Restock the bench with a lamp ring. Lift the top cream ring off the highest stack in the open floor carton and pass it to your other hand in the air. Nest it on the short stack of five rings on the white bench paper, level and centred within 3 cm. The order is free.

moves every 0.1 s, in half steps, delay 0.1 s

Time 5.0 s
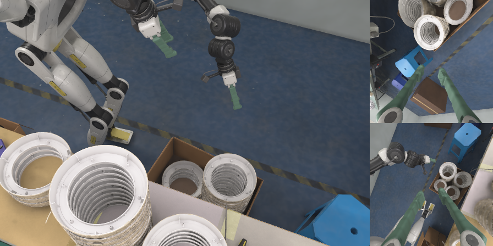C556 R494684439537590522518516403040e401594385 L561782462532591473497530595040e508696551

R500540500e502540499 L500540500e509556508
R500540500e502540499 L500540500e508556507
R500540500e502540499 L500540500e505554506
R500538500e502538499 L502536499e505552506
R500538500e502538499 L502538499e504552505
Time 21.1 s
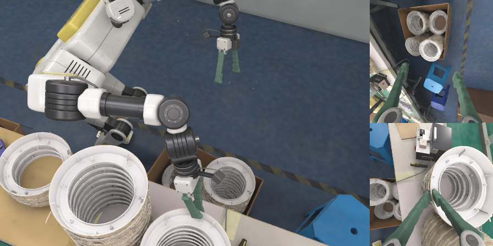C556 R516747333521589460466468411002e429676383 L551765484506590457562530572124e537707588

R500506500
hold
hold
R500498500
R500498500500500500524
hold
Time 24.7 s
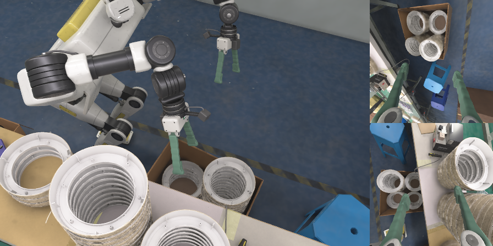C556 R507733372520589460467468411124e420665393 L551765484506590457562530572124e537707588

done
